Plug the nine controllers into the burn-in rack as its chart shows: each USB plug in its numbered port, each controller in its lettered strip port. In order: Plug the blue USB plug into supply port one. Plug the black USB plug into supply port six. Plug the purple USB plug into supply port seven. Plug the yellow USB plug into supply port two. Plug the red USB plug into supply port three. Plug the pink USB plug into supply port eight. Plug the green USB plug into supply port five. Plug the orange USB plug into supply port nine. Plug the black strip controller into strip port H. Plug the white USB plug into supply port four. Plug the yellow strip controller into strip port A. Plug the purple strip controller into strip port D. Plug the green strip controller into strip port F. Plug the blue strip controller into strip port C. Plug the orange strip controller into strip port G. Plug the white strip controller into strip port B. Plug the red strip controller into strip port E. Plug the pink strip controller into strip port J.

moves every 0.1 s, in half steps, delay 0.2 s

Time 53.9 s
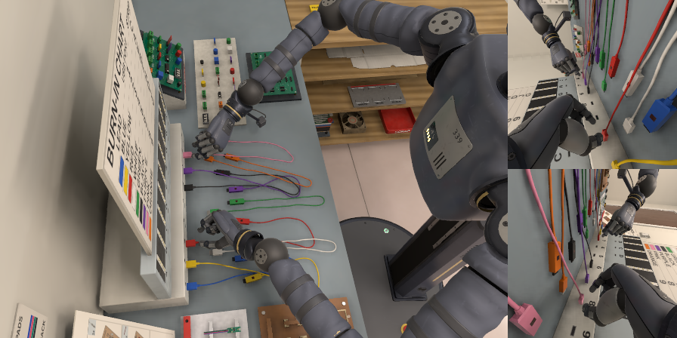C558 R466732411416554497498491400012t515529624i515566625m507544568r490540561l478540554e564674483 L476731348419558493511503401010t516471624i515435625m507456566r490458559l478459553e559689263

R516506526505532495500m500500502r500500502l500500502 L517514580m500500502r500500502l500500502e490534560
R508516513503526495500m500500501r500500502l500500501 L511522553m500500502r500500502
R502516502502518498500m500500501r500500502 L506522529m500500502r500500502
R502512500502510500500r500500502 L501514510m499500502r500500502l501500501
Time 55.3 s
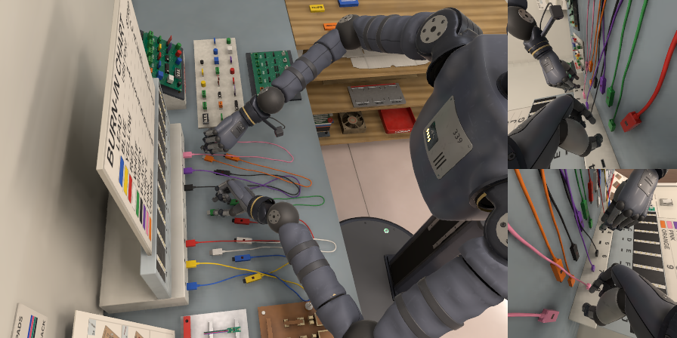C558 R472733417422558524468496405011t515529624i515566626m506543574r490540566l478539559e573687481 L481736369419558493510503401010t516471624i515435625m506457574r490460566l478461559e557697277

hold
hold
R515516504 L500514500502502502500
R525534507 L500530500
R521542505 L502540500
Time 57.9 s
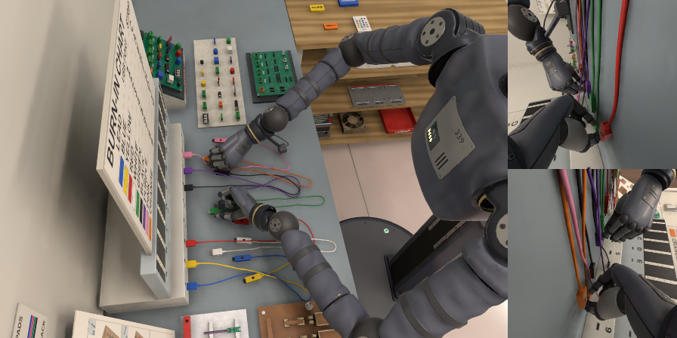C558 R475745410421557523469496405003t513535625i515562627m506543574r490540566l478539559e576697474 L482745369417556496508505400003t513466624i515439627m506457574r490460566l478461559e561703279

R497462510498482498500m500500497r500500497l501501497 L493464495504494499500t503478492i505528488m500500497r500500497
R489438526496472503500i504472488m500500497r500500497 L471454508507492505500t503480493i504523491m500500497r500500497l500500498
R484438545494466503500m500500497r500500497l500500498 L450466515507492505500t503487496i503515495m500500497r500500497l500500498
R468468563492466503500m500500497r500500497l500500498 L447482511506494503500t503488497i499513496m500500497r500500497l500500498
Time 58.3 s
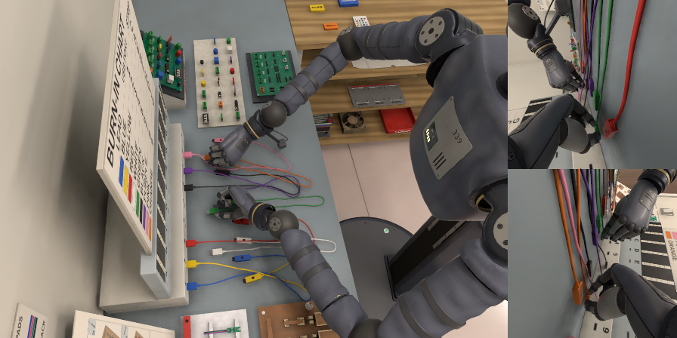C558 R474738412418556512482494402000t512536624i518559627m506543570r490540561l479540555e573686482 L479739369417556495512508401002t513466624i518442627m506457570r490460562l479460556e561702279

R456502573492468503500e451414511 L452494501505496503500t505488497m500500497r500500497l500499498
R455516553494476503500m500500497r500501497l500501498e454458488 L471502496502498502500m500500497l500499498
R462518517498484500500t506520493i503477491m500500497l500501498e462490477 L488500498t504487496i502513495m500500497r499499498l500499498
R474510500t505513496i502484494m500500497e473502480 L498498498l500499498
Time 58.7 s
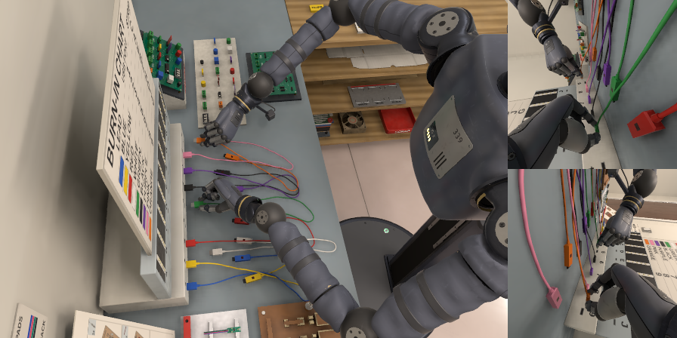C558 R467735424416554492502490401001t511536624i517559627m506544567r490540559l479540553e563668485 L470737370416554494515511402003t514467625i516442627m506456566r491460559l479460553e557701284

R490504497i501485495m500501498r499501499l500501499 Li502512496m500499498
Rt503513496 Lt502487496r500499499l500499499
R500500500t503514496m500501499r499501499
hold
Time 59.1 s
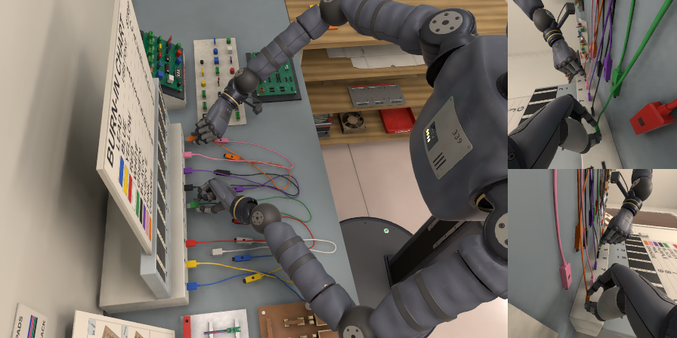C558 R463737424417554488507489401002t513534625i515559627m506544563r490541557l478542551e559668483 L469737370416554494515512402003t515467625i516441627m506455563r490459557l478458551e557701284

Lt501487496r500498499
Rt502515496r500502499
hold
R500500500498500500500 Lt501488497
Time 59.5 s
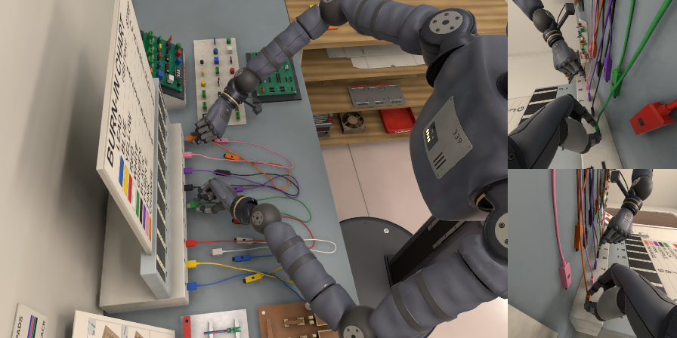C558 R463737424417554488507489401003t513534625i515559627m506545563r490543556l478542551e559668483 L469737370416554494515511402003t514467625i516441627m506455563r490457556l478458551e557701284

R498502500496496499500t501513496i502486496 L498502498496506501500t501489497i502512496
R496504499494492497500 L494502497492512499500i502511496
R492502499t501512496i502487496 L492502497494510499500
R492502499 L492500499498506498500
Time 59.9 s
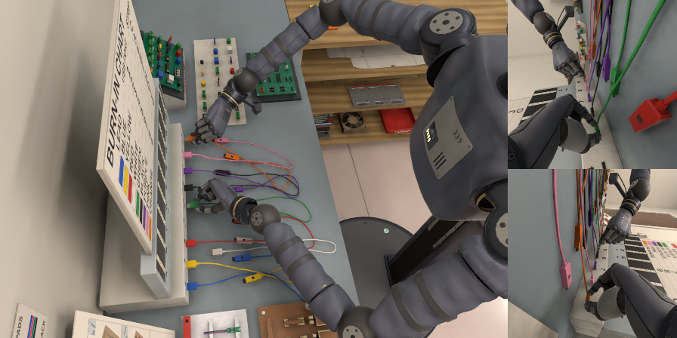C558 R462737424418555484510486402003t511535625i515560627m506545563r490543555l478542551e558668482 L468737370416554496510508401004t514467625i516442626m506455563r490457556l478458551e554698283

R494500499500498500500m500500501r500500501 L494500499t501490497i501510497
R494500499i502488496 L494498499r500500501
R494500499 L494500499l501501501
Rl500500501 Lt501489497i502512497
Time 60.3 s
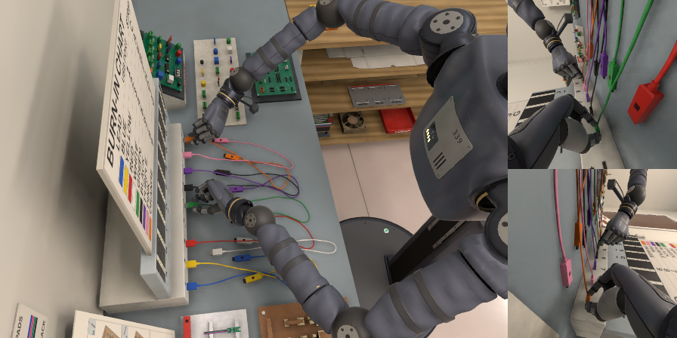C558 R461737424418555483511486402003t511534625i516559627m506545563r490543556l478542551e557669480 L467737370416554497508507401004t514467625i516441626m506455563r490457556l478458551e552696283

Rt502514496i502486495 Lt501487496i502513496
Rt502515496i502484495 L496500499t502486496i503515495r500500499l500499500
Rt502517495i503483494m500500499r500500499l500500499 Lt502484495i503517494
Rt503519494i504481493 Lt502483494i503518493
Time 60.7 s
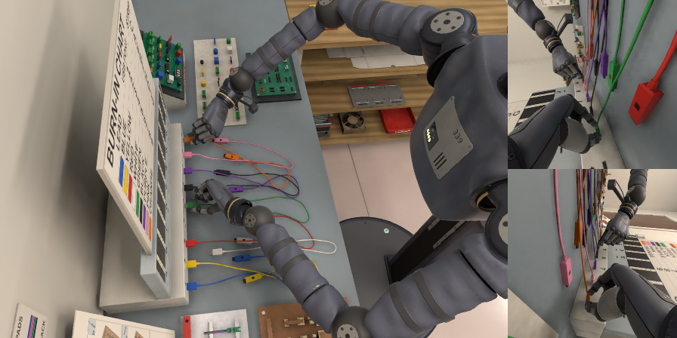C558 R461737424418555483511486402003t511534625i516559626m506545563r490543557l478542552e556669480 L467737370416554497508507401003t514467625i516442627m506455563r490457557l479459552e552695283

Rt503522493i504479492 Lt502480493i503519492
R496500499494500499500t504528489i503473488l501500500 Lt503474490i504525489
R496500499488500500500t504528488i502473487 L496502499t503473489i503526488
R494502499490500499500t505528488 L494502499
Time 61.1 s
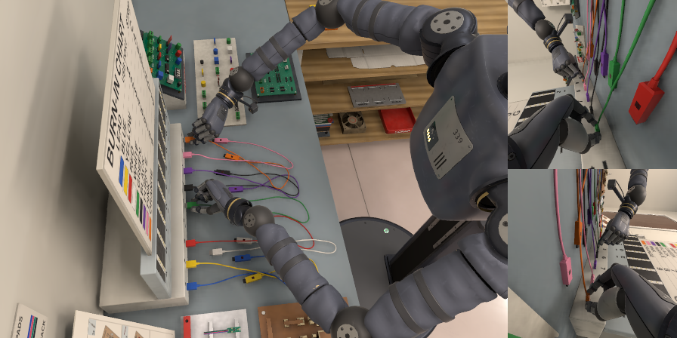C558 R461737424418555481511483402001t510535625i519558627m506545563r490543556l478542551e556669480 L467737370416554497508507401003t513466624i517442626m506455563r490457556l478458551e552695283

R492502497t506527489i503472487 L492502497t504474490
R487500496 L488502498
R483500496 L483502496
R481500497t507528489 L481502497
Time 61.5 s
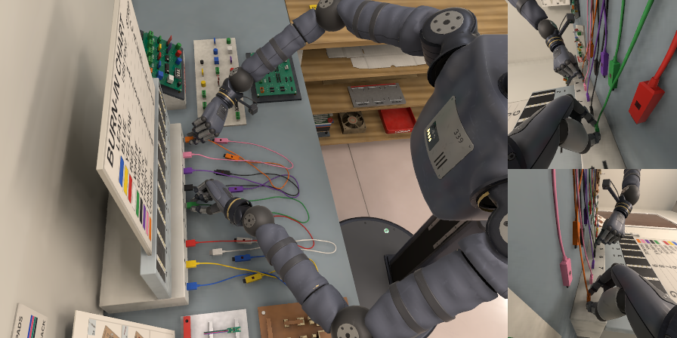C558 R460737424418554480511480403001t510535624i516558626m506545562r490543556l478542551e556670479 L466737370416554498508507401003t514466624i517442626m506455563r490457556l478458551e552695283

R479502497 L481504497
R479502497 L479504495
R477502497 L477504495
R479502497 L479504495
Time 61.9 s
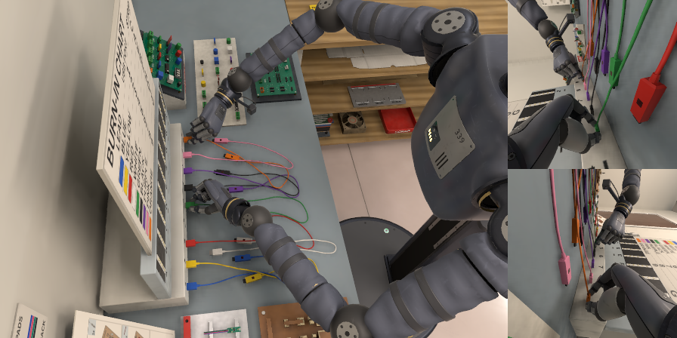C558 R459737423419554479511480403002t511535625i516558626m506545562r490543556l478542551e555671478 L465737370416555498508508401003t514466624i517442626m506455563r490457556l478458551e551694283

R479502497 L479504495
R477504497 L477504495
hold
hold
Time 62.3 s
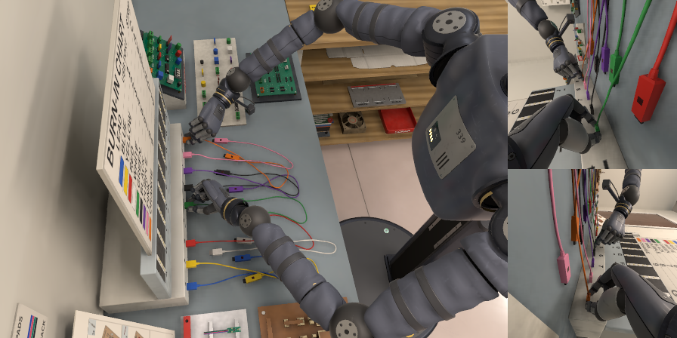C558 R458737423418554479511480403002t511535625i516558626m506545562r490543556l478542551e554671477 L464737370416555498508507401003t515467625i517443626m506455563r490457556l478458551e550694284

R490502499t504524491i504476490 L490502497t502477491i503522491
R500500500498500500500t502511497i502490497 L500500500t501490497i501509497
R504500499t500499500i499500500 L504500499t500501500i501500500
R508498501t500498500i498502500 L506496499t501502500i501498500
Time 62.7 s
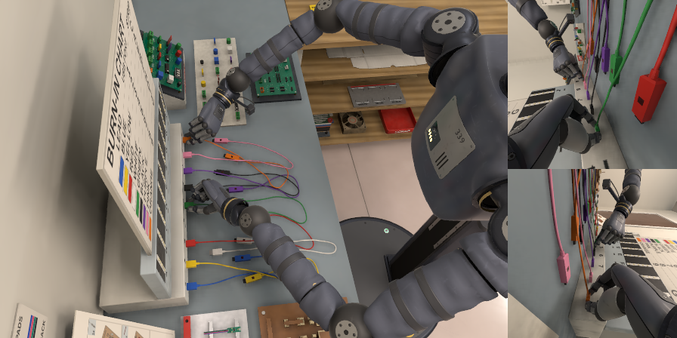C558 R459737423418554479511479403003t511534625i517559627m506545562r490543556l478542551e555671478 L465737370416555497508507401004t514467625i516442626m506455563r490457556l478458551e551694283

R515492504t500497500i499503500 L514490500t501503500i500498500
R525484505502502500500t500497499i499503499 L526482500t500504500i499497499
R542472496506508499500t502495500i499506499m500499504r500498504l500499503 L539474493t500504500i499494499m500500502r500502503l500502502
R558464482510514499500t503496500i499505499r500499503 L548468479500498498500t500502500i499495499m500501507r500503504l500501503
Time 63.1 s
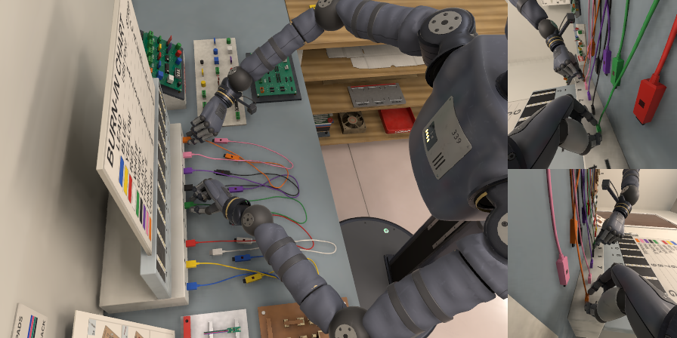C558 R462735424418554481509480402008t511530624i515562626m506545563r490543556l478542551e558669481 L469734370416554497508507401009t515471625i517438626m506455563r490457556l478458551e552695281

R568476454512518498500t503498500i500502500m500499508r500498507l501498506 L546476451500496498500m500500505r500502506l501502505
R571492430512518498500t502500500r500500504 L538490424498496498500i499500500m500500503l500501503
R567504418512516496500i500499500r500500504l500500503 L530504409498496498500m500500502
R560510423514516498500m500500502r500500502l500500502 L526508410498496498500t500499500m500500502r500500502l500500502e538474428
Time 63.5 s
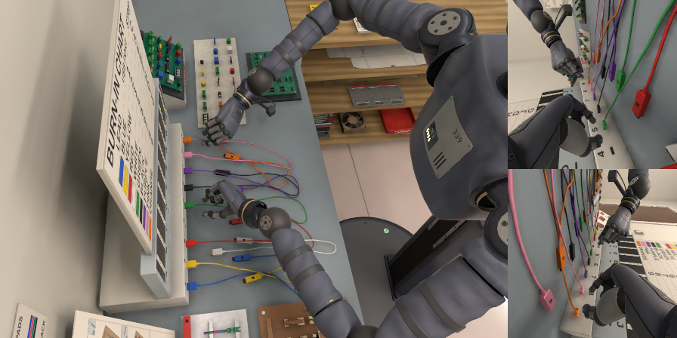C558 R477731413418557496497488401012t514528625i515566626m506543571r490541563l479539557e569671488 L478730357417555495511506401012t515472625i516434625m506456569r490460562l478460556e558694270

R545518443512516498500m500500502r500500502 L524510412497498496500m500500502r500500502e537470432
R528524466508514499500m500500502 L521510418497498496500m500500502r500500502e540476442
R512518484m500500502r500499501l500500501 L518516441m500500502r500500502l501500502e535490463
Rr500499501 L511522466498498500500m500500502e524500483
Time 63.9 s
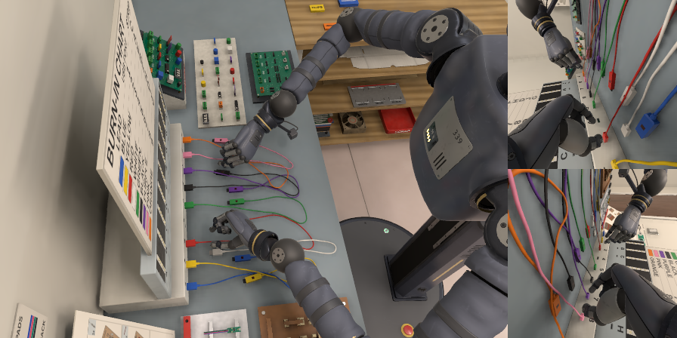C558 R485735403419558509486496401011t515528625i515566626m507543573r490541565l478539559e575686483 L483732339418557492513504401011t515471625i515434625m506456571r490460565l478460558e567688255

R500502500 L506516487m500500502
R500502500500500500500 Lm500500502
L500500500
hold
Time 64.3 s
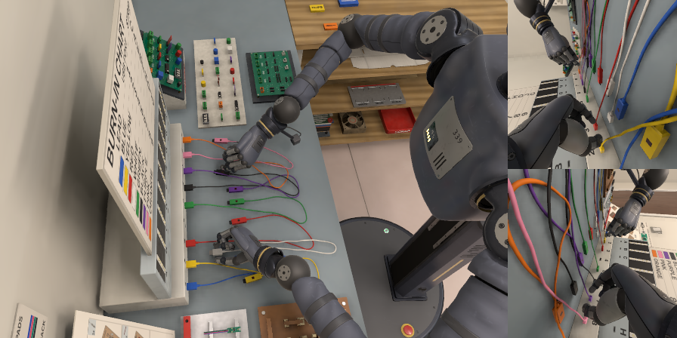C558 R486735403419558509486496401011t515528625i515566626m507543574r490540566l478539559e575687482 L484735336418557491513504401011t515471625i515434625m506457573r490460566l479460559e570689253

hold
R500514498 L501520510500500498500
R500530498 L505540520
R500534500 L507544521
R500528498 L504536516500502500500
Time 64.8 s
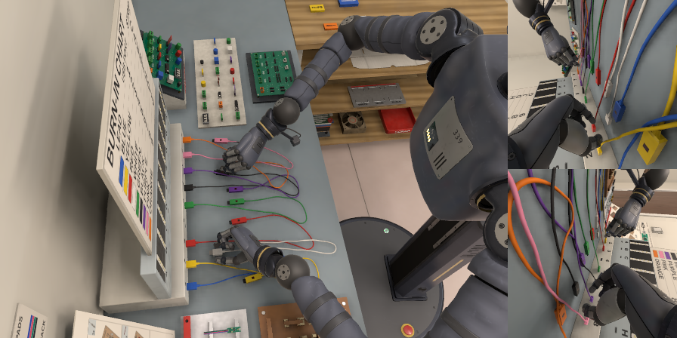C558 R485739402419558509486496401011t515528625i515566626m507543574r490540566l478539559e576689481 L485740339419558491513504401011t515471625i515434625m506456574r490460566l479460559e570691255

R500514488 L503530510
R497506480502500502500 L502526502
R498516484 L502518500
R499530494 Lt503500500
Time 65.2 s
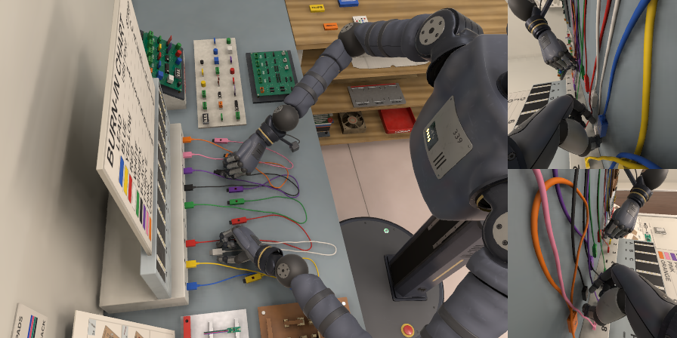C558 R485742399418557510486497401011t515528625i515566626m507543574r490540566l478539559e576693478 L485745340418557492512504401011t512472624i515435625m506456574r490460566l479460559e571696258

R498524500 Lt504500500
R498514500500500498500
Rt503501500 Lt505500500
hold
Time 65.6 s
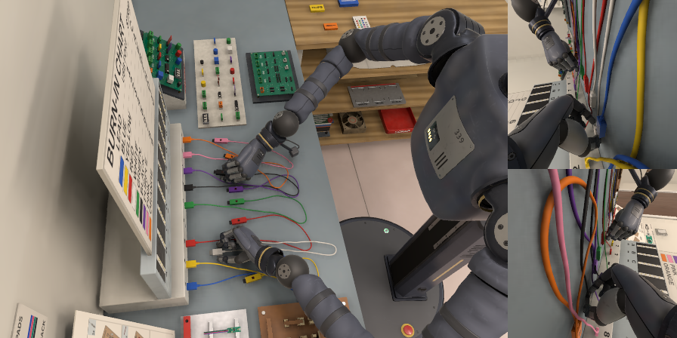C558 R485745399418556509486496401011t513528624i515565625m507543574r490540566l478539559e577695476 L485745340418556492512504401011t512472624i515435625m506456574r490460566l479460559e572696258

Rt503505500i500495500 Lt504496500i500504500
Rt503506500i501495500 Lt503495500i501505500
Rt503507500i501494500
Rt502506500i501492500 Lt503495500i501507500
Rt502506499i501492499 Lt502495500
Rt502507500i502490499 Lt502495500i501509499
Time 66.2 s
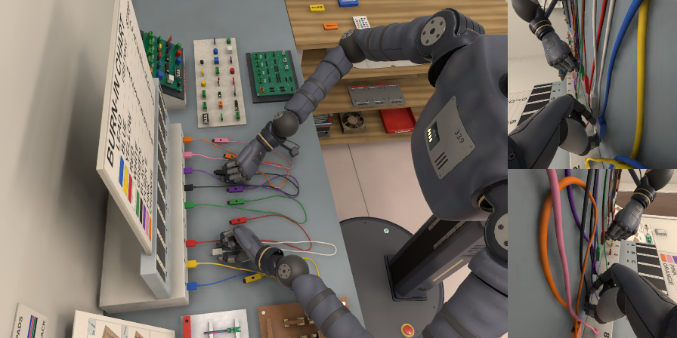C558 R485745399418556509486496401005t513533625i515562627m507543574r490540566l478539559e577695476 L485745341418556493512505401007t513469624i515436626m506456574r490460566l479460559e572696259

Rt502501500i502490499 Lt502495500i501510499
Rt502510497i502485495m500500499 Lt502499500
R497510506t503520493i504475491m500500497r500500497l501500498 L499512496t503489497i503515495m500500499r500500499l500500499
R497488506502498498500t504527490i506469487 L499488496499498496500t503480493i504524491m500500497r500500497l500500497
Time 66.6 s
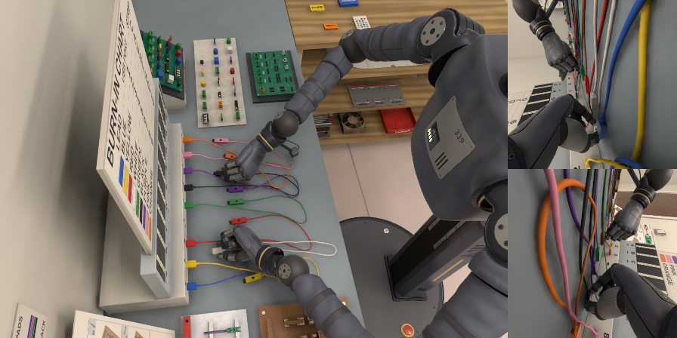C558 R485745398418556509487496401002t513535625i515560627m507543574r490540566l478539559e577695476 L485745341418556493512505401004t513466625i515439628m506456574r490460566l479460559e572696259

R499466508501496496500m500500497r500500497l501501497 L496458501502496498500t505473490i506530487
R498440512500492498500m500500497r500500497 L484436529505496503500t504477492i505525490m500500497r500500497l501500497
R492416517498488500500t508522492i503473489m500500497l500500498 L475440556505498505500t503484495i503518494m500500497r500500497
R480412531496486501500t508516495i503480493m500500497r500500497l500500498 L462472576506498503500t503486496i503516495m500500497r500500497l500499498
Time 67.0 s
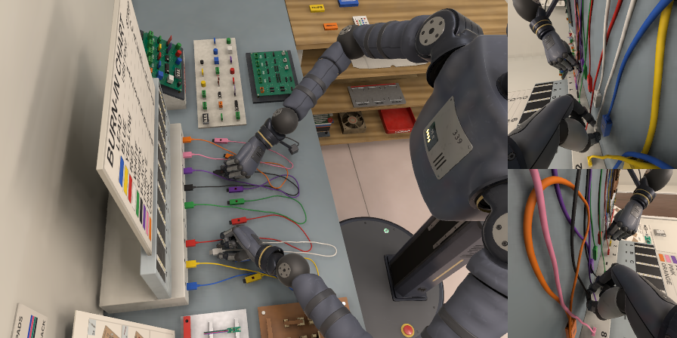C558 R484739399418557507489496401000t508537624i517558627m507543570r490540562l479540556e574688481 L484739341418557492514506401002t514466625i516442627m506456571r490460563l479460557e569694258

R466418543496486501500t508514496i503482494m500500497l500500498 L450504578506496503500t502486496m500500497r500500497l500500498
R457436542498490500500t507517495i503480493m500500497r500501497l500501498 L454516549t502484495i503517494m500500497r500500497l500500498
R454450535498492500500t506520493i503478491m500500497l500501498 L468516515t503482494i503519493m500500497l500499498
R453460527496490499500t505518494i503480492r500501498l500501498 L473512496502500502500t503478492i503523491m500500497r499499498l500499498
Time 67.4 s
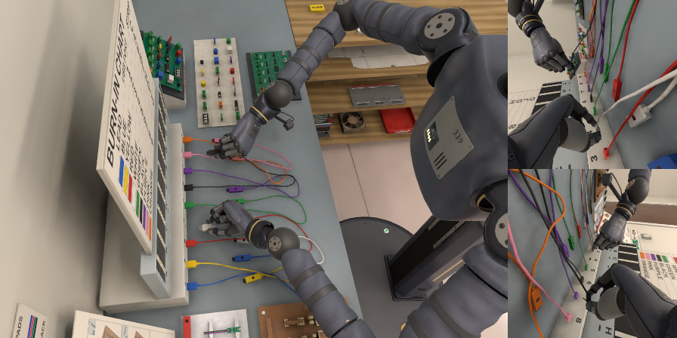C558 R479721406417556498498494400000t511535625i517558627m507543566r490540559l479540554e567667489 L476735357417555493516511402003t514466625i516441627m507456567r491460559l479460554e562698271

R437478515496490501500t504515496i503484495m500501498r500501498l500501498 L483508494502500502500t503484495i502516494m500500497l500499498
R420496503498492500500t504517495i502483494 L492504497t503486496m500499498r500499499
R429506496500494500500t504515496i501484495m500501499r499501499 L496502501t507487496r500499499l500499499
R447502495m500501499r499502499 Lr500498499
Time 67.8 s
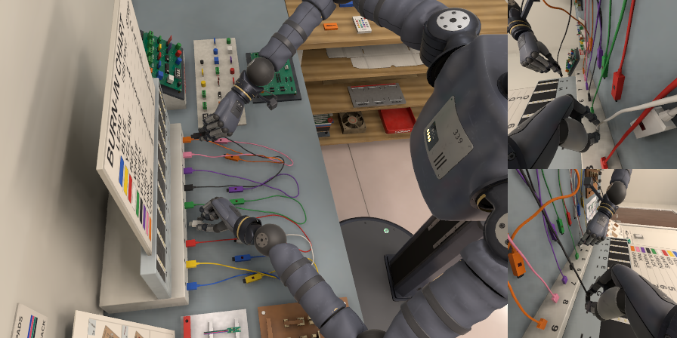C558 R467715410417556491505491401001t511535625i517557627m507544563r490542556l478542551e555651484 L471737357417555493516512402001t511465624i520442627m507456564r490459557l478459551e561699273

R475500495 Lt506485496i501515495
R492498497r500501500 L502498500
hold
hold
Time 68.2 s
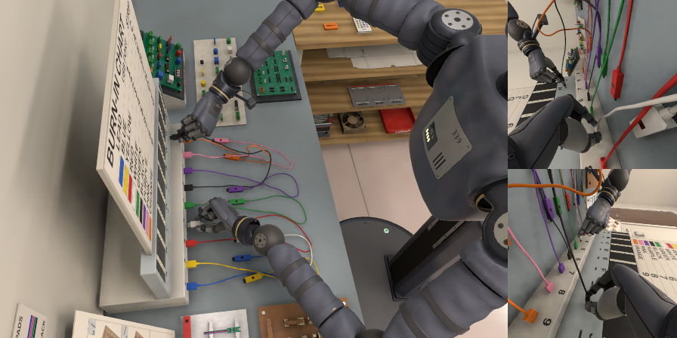C558 R457715410418556489507491401002t511534625i517557627m507545562r490543556l478542551e549648479 L470737357417555493516512402004t516467625i517442627m507455563r490458556l478458551e561699273

hold
R500500500 Lt501485495
hold
R500500500490504499500
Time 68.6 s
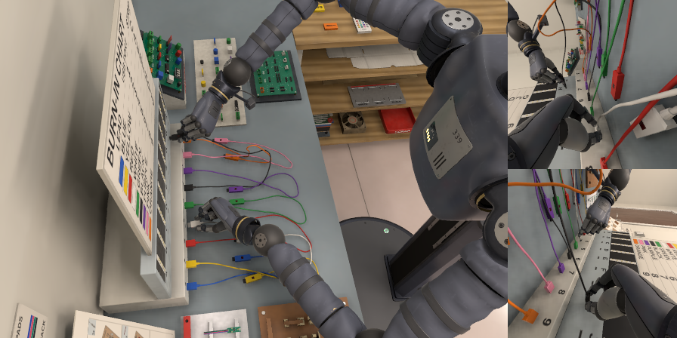C558 R457715410418556489507491401002t511534625i518557627m507545562r490543556l478542551e549648479 L470737357417555493516512402003t516466625i516441627m507455563r490457556l478458551e560698273

R500502500479508497500
R500504502475510495500t503517495i501484494e513532508
R500502500475510497500t503516495i501485495
R500502500484506498500
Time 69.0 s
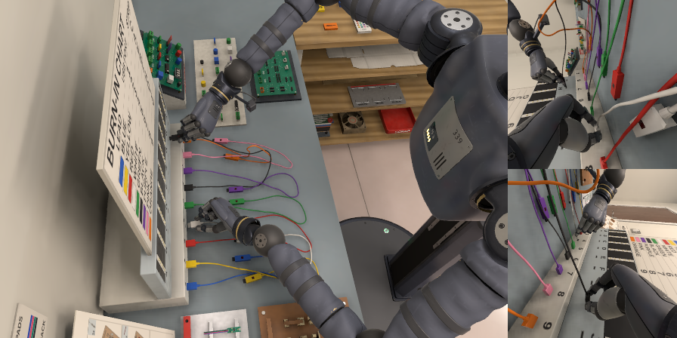C558 R457716410418556486502479402002t511534625i517557627m507545562r490543556l478542551e551653480 L470737357417555493516511402003t516466625i516441627m507455563r490457556l478458551e561699273

R500500500
hold
hold
hold
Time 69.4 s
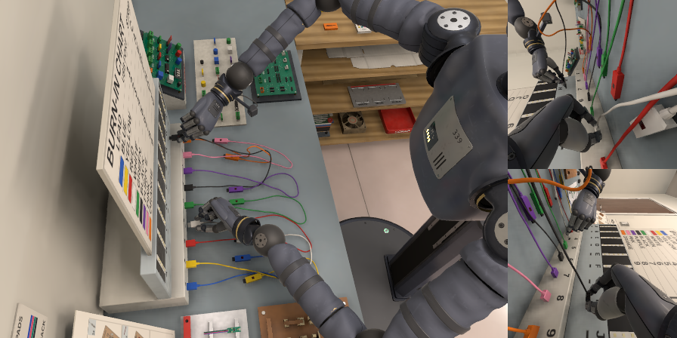C558 R457716409418556485499472404001t510535625i517558627m507545562r490543556l478542551e552656480 L470737357417555493516512402003t516466625i516441627m507455563r490457556l478458551e560699273

R500500500494500499500t504514496 L496498501492506501500t501486496
R500500500492502499500t504513496 L492498501486510502500t500487496i502515495
R496502499494502499500i502485495 L490498499490508501500t500486496
R492500499t503513496i501486495m500500501 L492500499t501488497i502514496
R492498499i501487496 L494500497i502513496
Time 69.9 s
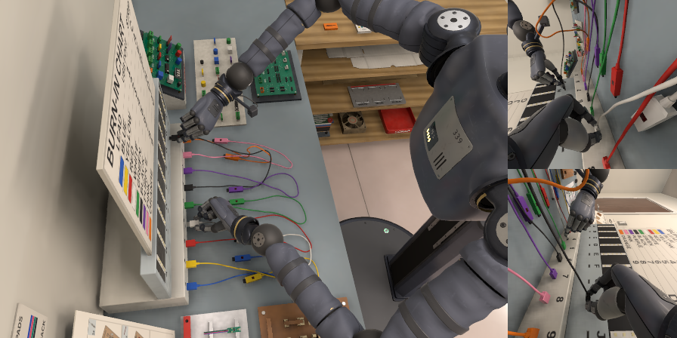C558 R457716409419556483498468405002t511534625i517557627m507545562r490543556l478542551e552657480 L469737357416553494511505401003t514466625i516441627m507455563r490457556l478458551e557695273

R494498499 L494500497
R494500499i502486496 Lt502486496i502514495
Rt503515496i502484495 Lt502484495i502515495
Rt503516495i503482494 Lt502482494i502517494
